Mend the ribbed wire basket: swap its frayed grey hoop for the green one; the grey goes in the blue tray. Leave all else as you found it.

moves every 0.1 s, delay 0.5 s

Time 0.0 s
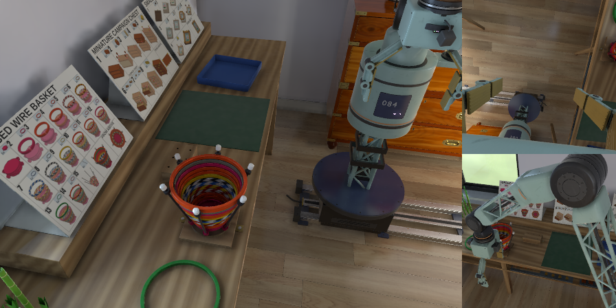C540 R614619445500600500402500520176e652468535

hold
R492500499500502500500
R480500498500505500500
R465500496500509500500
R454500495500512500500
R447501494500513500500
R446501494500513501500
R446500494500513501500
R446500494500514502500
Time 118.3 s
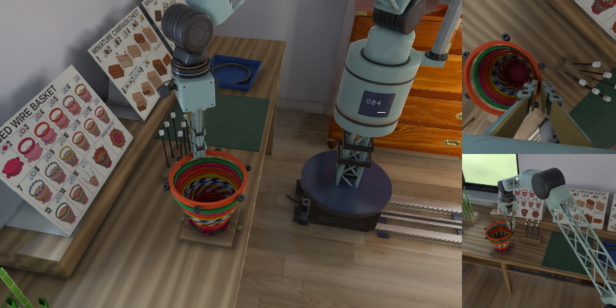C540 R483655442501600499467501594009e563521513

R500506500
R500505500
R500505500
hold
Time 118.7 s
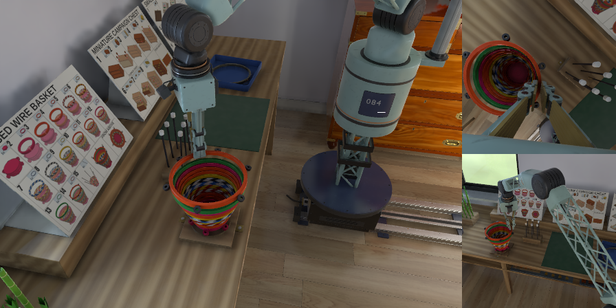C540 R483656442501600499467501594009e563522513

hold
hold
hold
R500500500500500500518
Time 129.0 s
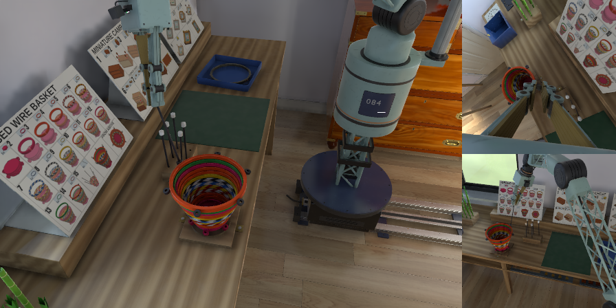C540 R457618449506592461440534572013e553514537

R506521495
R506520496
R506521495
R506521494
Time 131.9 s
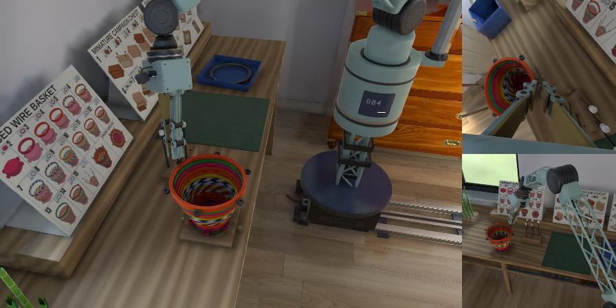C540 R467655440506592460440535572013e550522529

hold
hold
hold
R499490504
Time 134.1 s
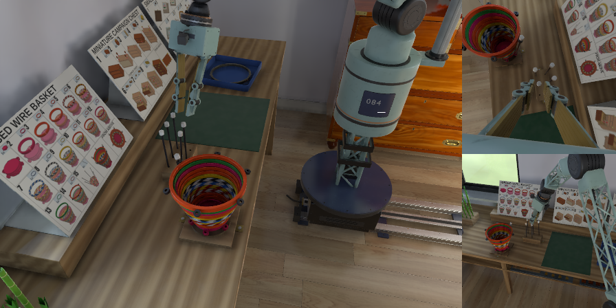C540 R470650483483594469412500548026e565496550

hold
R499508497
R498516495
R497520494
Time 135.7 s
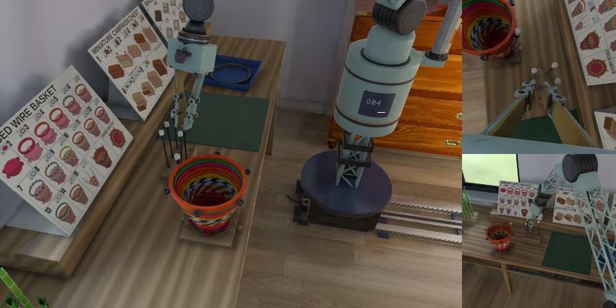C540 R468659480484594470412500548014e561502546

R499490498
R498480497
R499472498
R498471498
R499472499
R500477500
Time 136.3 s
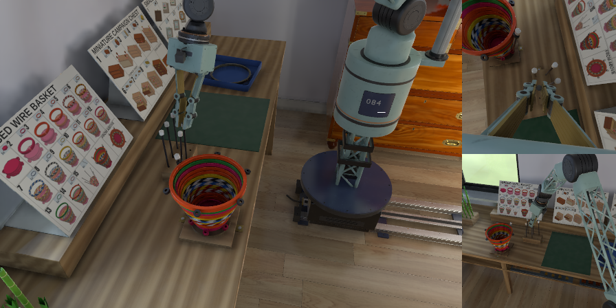C540 R468656480484594470412500548013e561501547

R500488500
hold
hold
hold
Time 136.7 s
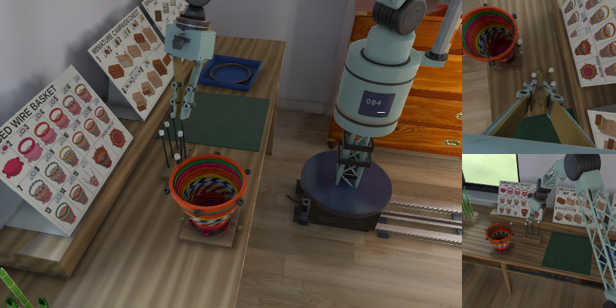C540 R468644479484594470412500548013e566496548

R500488500
R502475499499499501500
R509462498498498501500
R515458495495498501500
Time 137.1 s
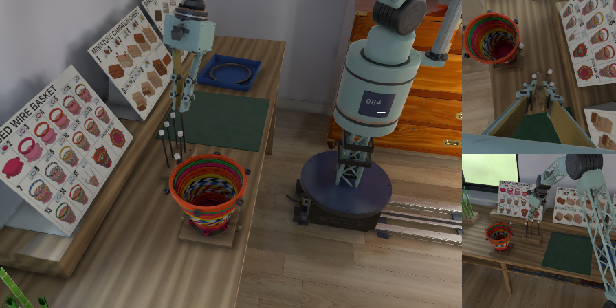C540 R468643479484594470412500548013e567495549

R525458492493497501500
R532462490490495501500
R537466488488493502500
R538468488488493502500
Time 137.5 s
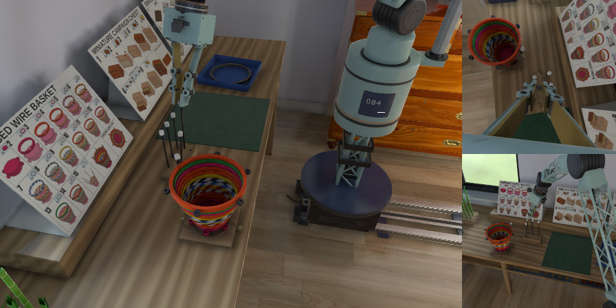C540 R469633479483593468412500547013e572491552

R540469488487492501500
R539473487488492500500
R529488487490494500500
R518505486493496500500
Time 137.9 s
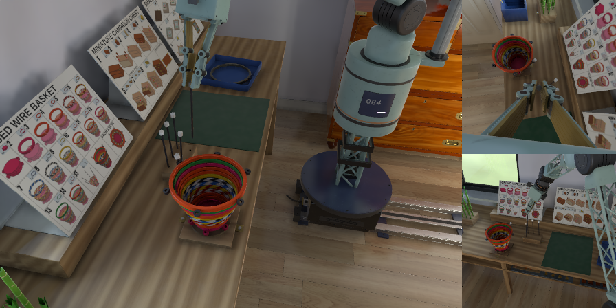C540 R484615474481587454409502540013e586480558

R507517488496497499500
R502517493498498499500
R500512496
hold
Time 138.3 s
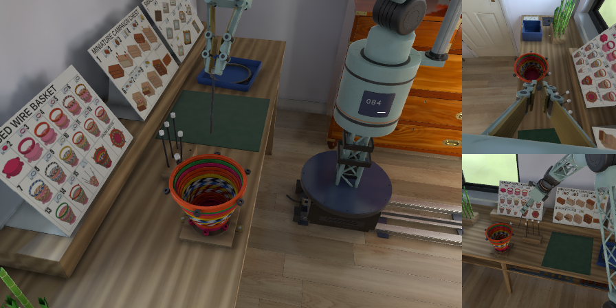C540 R497606470483579442406504533013e597472564

hold
hold
hold
R499502499
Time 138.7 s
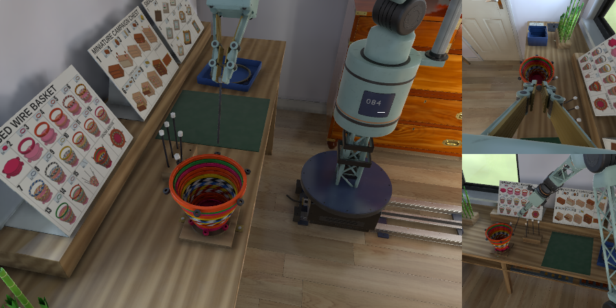C540 R499612466485577438405506530013e594474562

R499504499
R499506498
R499506499
R499505498
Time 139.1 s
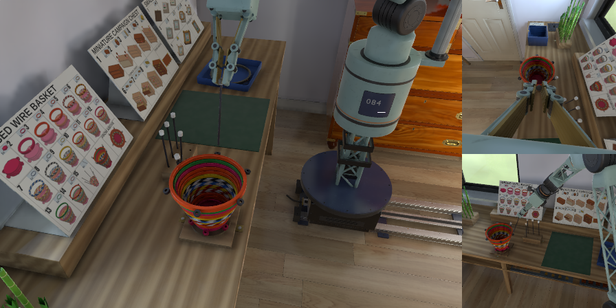C540 R499613466485577438405506530013e594474562

R499505498
R500505498
R500505498
R500505498
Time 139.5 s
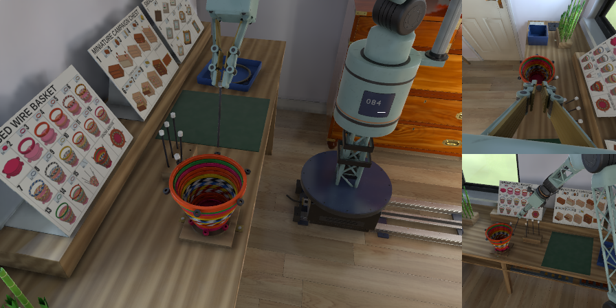C540 R499615466485577438405506530013e592475561

R500506499
R500506499
R499505498
hold
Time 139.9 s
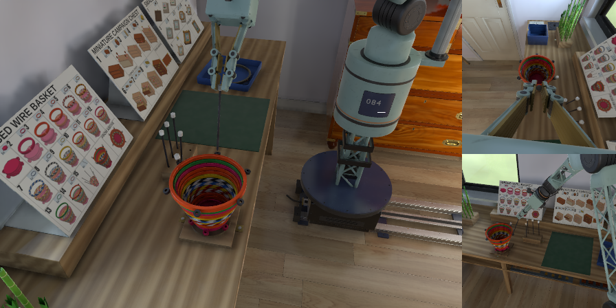C540 R498617465485577438405506530013e591476560

hold
hold
R500507498
R499516494
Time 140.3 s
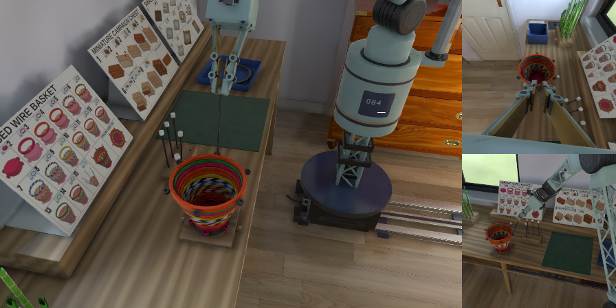C540 R498619464485577438405506530013e590477559

R498521492
R499521493
R500520493
R500520492
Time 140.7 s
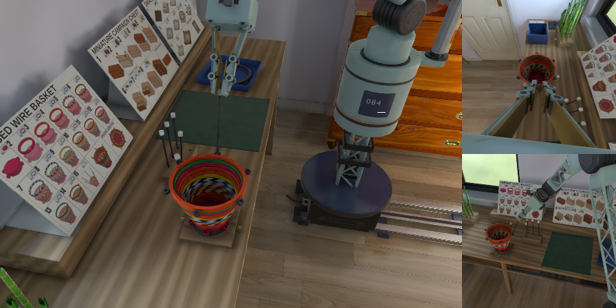C540 R498621463485577438405506530013e589478559

R499521493
R499521493
R499520492
R499520492
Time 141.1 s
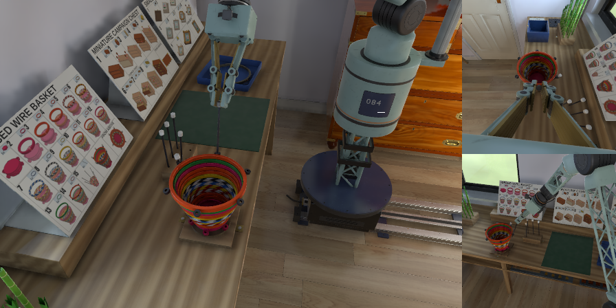C540 R498629460485577438405506530013e584482554

R499520493
R499521493
R499521493
R499520493
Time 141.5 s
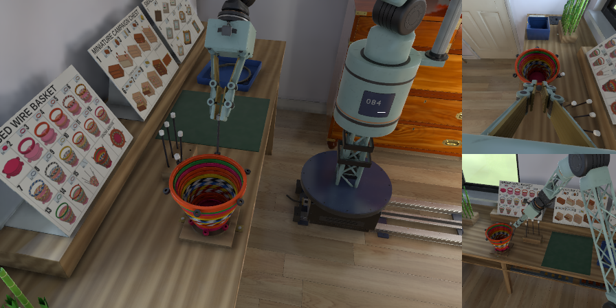C540 R497638457485577438405506530013e579486550

R499517494
R499513495
R500507498
hold
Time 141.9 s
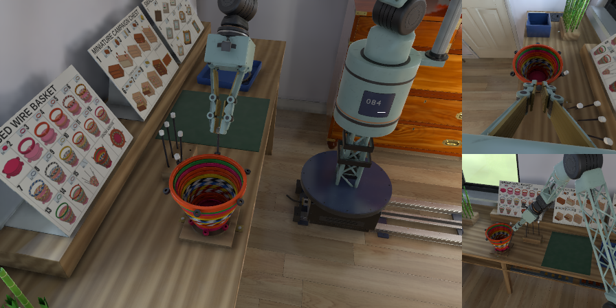C540 R497648454485577438405506530013e574491546

hold
hold
R500501499
R500503498
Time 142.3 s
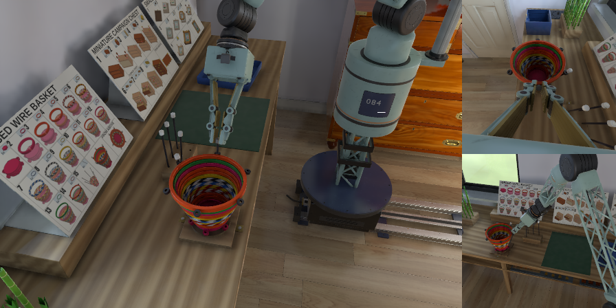C540 R496653452485577438405506530013e571495543

R500504498
R499504498
R499504499
R500505498
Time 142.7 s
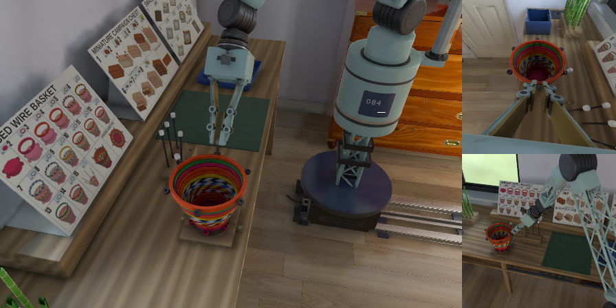C540 R497653452485577438405506530013e571495543

R500505498
R500504498
R500504499500500500513
hold
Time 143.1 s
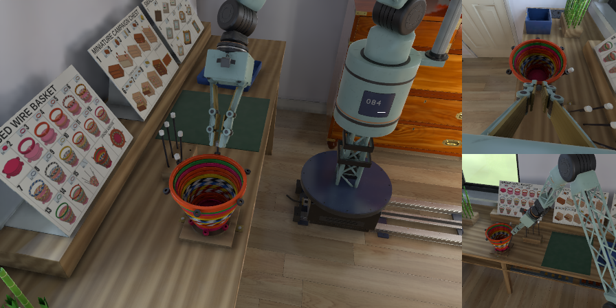C540 R496655451485577438405506530013e570496542

hold
hold
hold
hold
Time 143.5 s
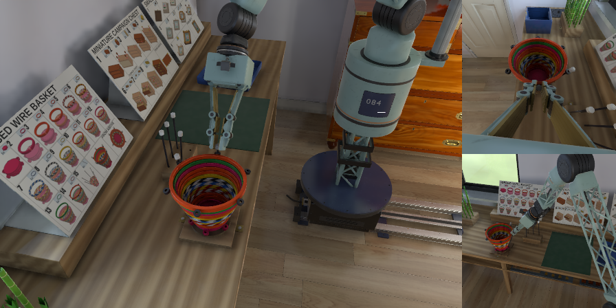C540 R496656450485577438405506530013e570497540

hold
hold
R502491507
R503481515500501500500
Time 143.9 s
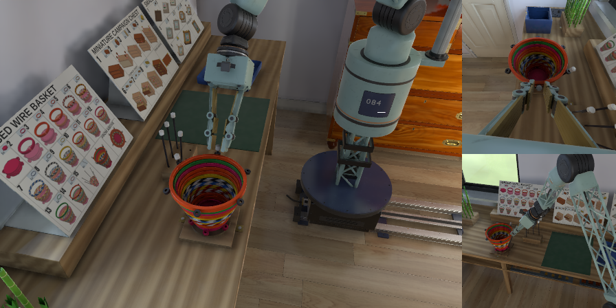C540 R496657450485577438405506530026e569497540

R502475520502503498500
R499479518505506495500
R495488513507507493500
R492494509508508492500
R491499505509509492500
R491500503509509493500
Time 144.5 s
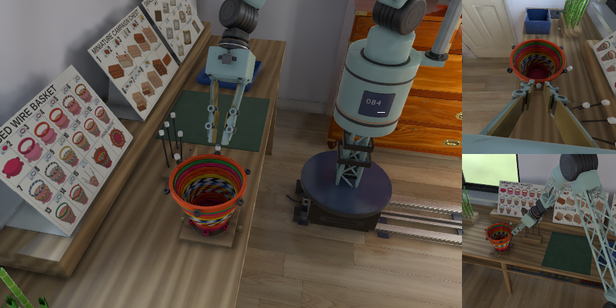C540 R497650456484578439406506533026e573492545

R491499504509509494500
R489500504509510494500
R489499505509511495500
R487499506510513495500
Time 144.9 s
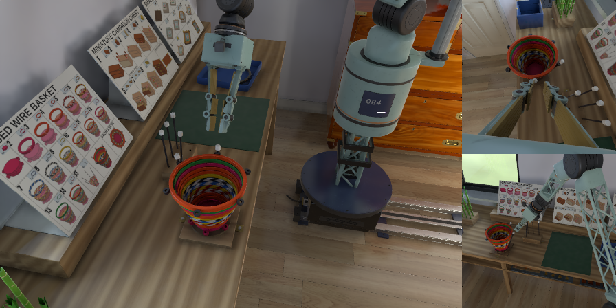C540 R495647460487585449411512544026e576490546

R486500507511514496500
R484499507510515498500
R484498507509516500500
R483498507507517502500
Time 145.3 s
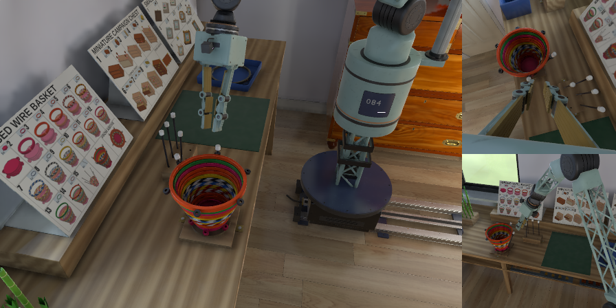C540 R490646462488592461420514558026e575492543

R482499507506517504500
R483499508504517506500
R483499507502517507500
R483502506500516508500
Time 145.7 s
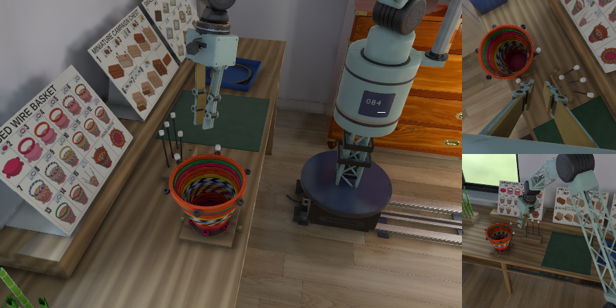C540 R484645465486596476434509575026e574494539

R483508505499515508500
R486514502499510505500
R490518499500504503500
R494513499
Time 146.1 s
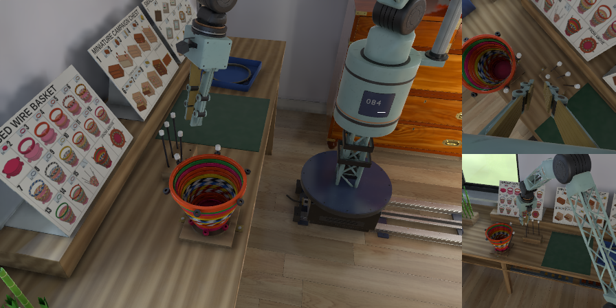C540 R476645469475596487457501590026e575495536

R499506499
hold
hold
R497509499
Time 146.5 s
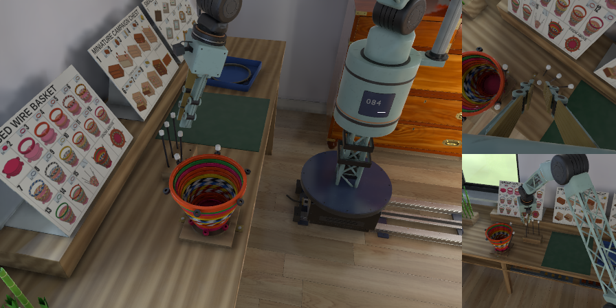C540 R470650469468594489468501595026e573498534

R495516498
R493520497
R495516498
R497509500
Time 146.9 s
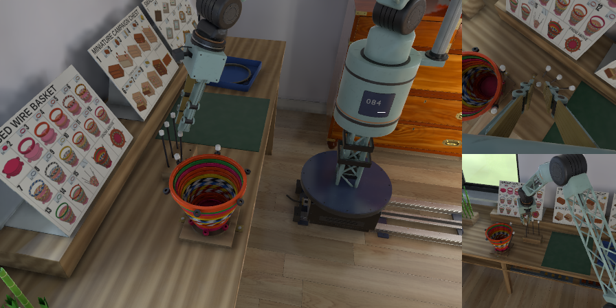C540 R470651469467594489468500595026e572499533

hold
R500500500
R500500499500500500474
hold
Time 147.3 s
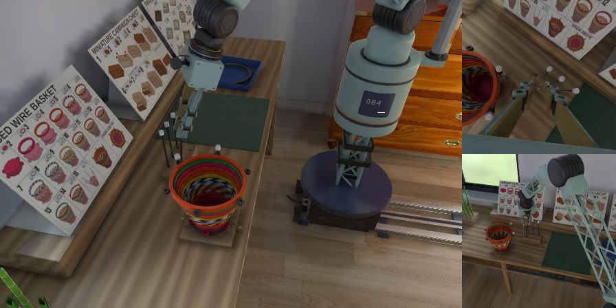C540 R468658468468594489468500595026e569503531

hold
hold
hold
hold
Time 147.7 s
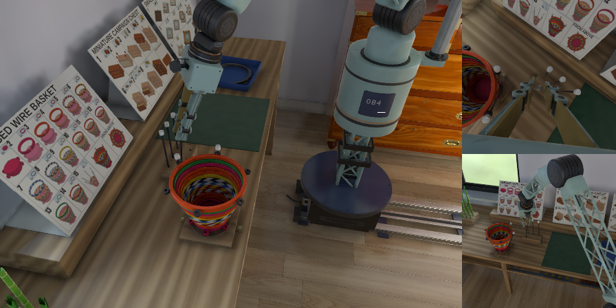C540 R468659468468594489468500595026e568504530

hold
hold
R499493499
R497486498
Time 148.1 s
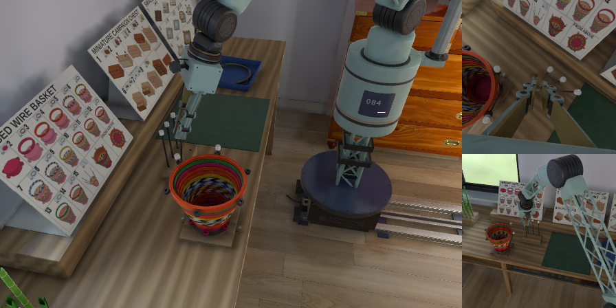C540 R468659468468594489468500595013e568504530

R496479498
R496478498
R498478499
R499478499
R499481500
R499484500
R500491500
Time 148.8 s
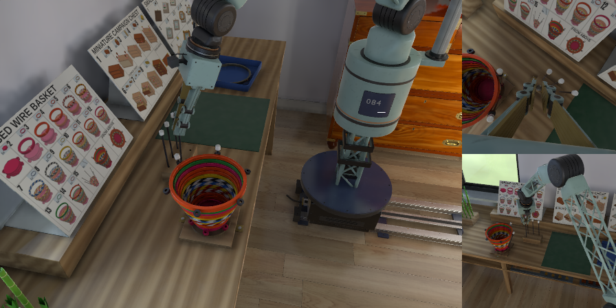C540 R466651467468594489468500595013e570501532

hold
R500501500
hold
R500498500
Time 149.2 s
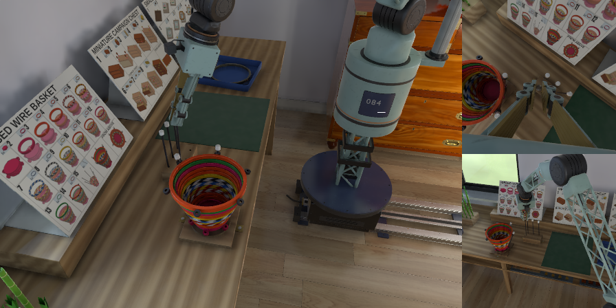C540 R466644467467594489468500595013e573498534

R500488500
R502475499
R506462498
R509454496500501501500
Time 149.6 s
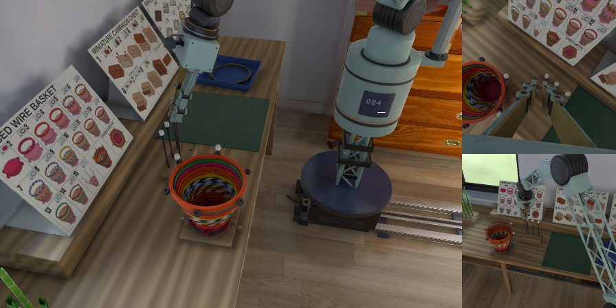C540 R466642467468594489468500595013e573498534

R516452493499502502500
R523455490499503503500
R531462486499503503500
R536467484499504504500
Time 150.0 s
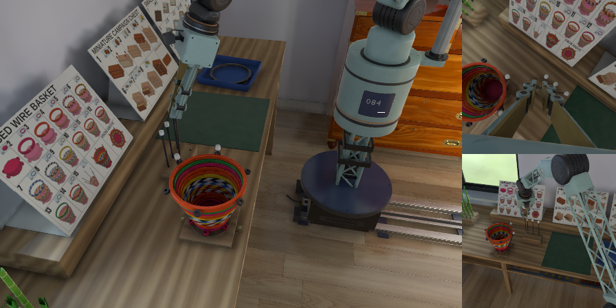C540 R466636467467594489468500595013e577494536

R540475482498504504500
R543479481497504505500
R545484480497504505500
R546487480498505504500
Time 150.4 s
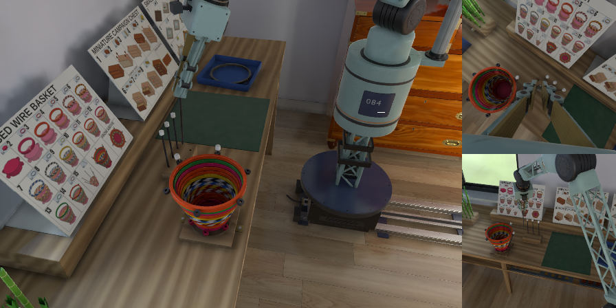C540 R476614463463592488471501596013e590484540

R546488479498505504500
R546488479498505504500
R547488480497505504500
R547488480497505504500
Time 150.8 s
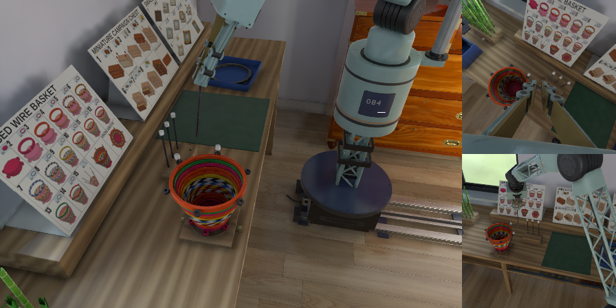C540 R492606456455588487477503597013e606476541

R546488480498504505500
R545491480498504505500
R541504482498504504500
R533519485498504503500
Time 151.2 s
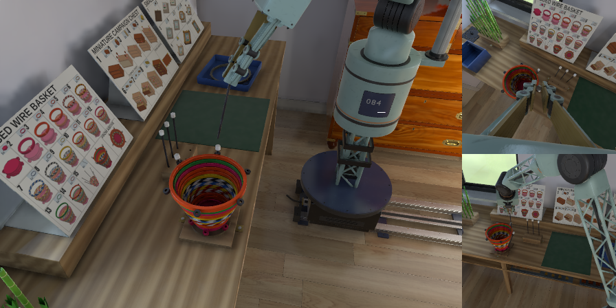C540 R512600447448584487484505598013e620471541

R515531489
R500535495
R492531498
R492522498
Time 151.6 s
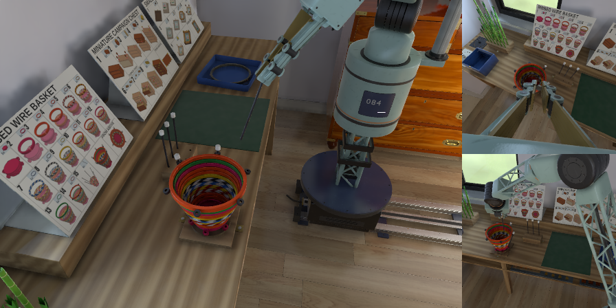C540 R531596439440579487490508599013e631469539

R496511499
hold
hold
hold
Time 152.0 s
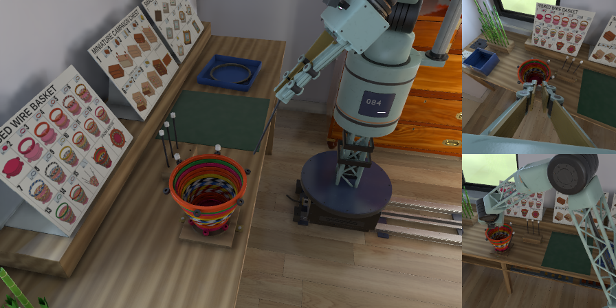C540 R536610435438577488492509599013e629473530

hold
hold
R500502500
R499504499
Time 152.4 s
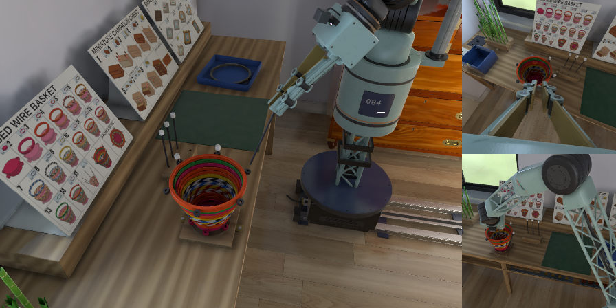C540 R535613435438578488492509599013e628474529

R498505499
R498505499
R499505500
R499506500
R498505499
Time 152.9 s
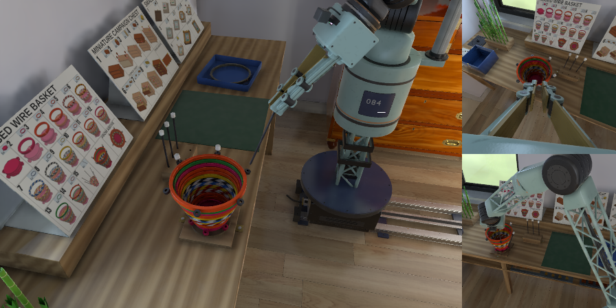C540 R535613435438578488492509599013e628475528

R498505499
R498505499
R498505499
R498506499
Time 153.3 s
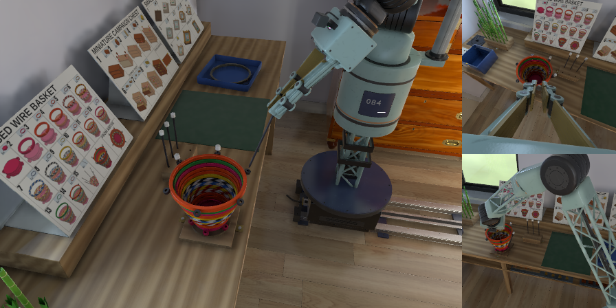C540 R534615435438578488492509599013e627475527

R499505500
R499503500
hold
hold
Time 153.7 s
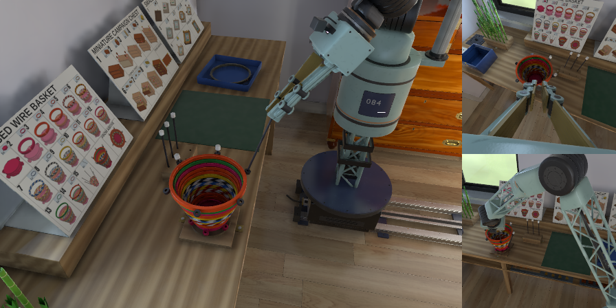C540 R533618434438578488492509599013e626476526

R497507499
R495515498
R493521497
R493520498
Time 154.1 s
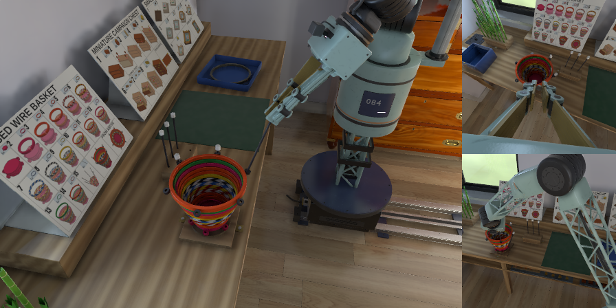C540 R533619434438578488492509599013e625477525

R493520498
R493521498499499500500
R493521498
R493520498
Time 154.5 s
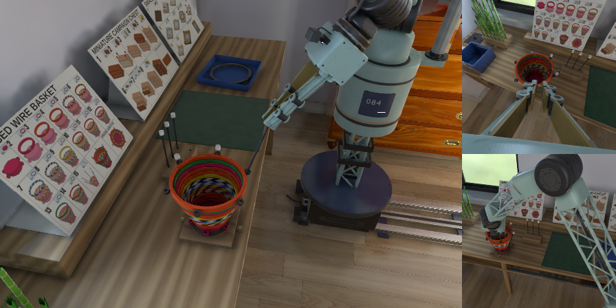C540 R531626433438578488492509599013e623480521

R493520497
R493521497
R493521498
R493520498
